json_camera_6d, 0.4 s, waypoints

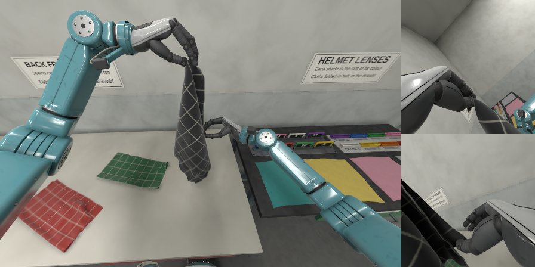R 26 -9 570, -95 28 12, -15 -76 63, 31, tips 15 24 124, 21 69 125, 4 70 125. L -22 -176 343, 74 47 48, -67 57 48, 0, tips 14 -43 124, 21 -51 125, 6 -51 126. Base. Head 0 42. Camera 1501, 0 -74 -67
{"right": {"position": [0.026, -0.009, 0.570], "rotation": [-0.274, -0.584, -0.764, -0.146, -0.760, 0.633], "gripper": 0.031, "thumb": [0.015, 0.024, 0.124], "index": [0.021, 0.069, 0.125], "middle": [0.004, 0.070, 0.125]}, "left": {"position": [-0.022, -0.176, 0.343], "rotation": [0.048, 0.676, -0.735, -0.668, 0.569, 0.480], "gripper": 0.000, "thumb": [0.014, -0.043, 0.124], "index": [0.021, -0.051, 0.125], "middle": [0.006, -0.051, 0.126]}, "base": [0.000, 0.000, 0.000], "head": [0.000, 0.736]}

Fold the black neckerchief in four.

{"right": {"position": [0.023, -0.015, 0.572], "rotation": [-0.266, -0.585, -0.766, -0.145, -0.761, 0.632], "gripper": 0.016, "thumb": [0.015, 0.029, 0.124], "index": [0.021, 0.064, 0.125], "middle": [0.004, 0.065, 0.125]}, "left": {"position": [-0.022, -0.176, 0.343], "rotation": [0.047, 0.676, -0.735, -0.668, 0.569, 0.480], "gripper": 0.000, "thumb": [0.019, -0.071, 0.110], "index": [0.019, -0.033, 0.116], "middle": [0.005, -0.041, 0.120]}, "base": [0.000, 0.000, 0.000], "head": [0.000, 0.738]}
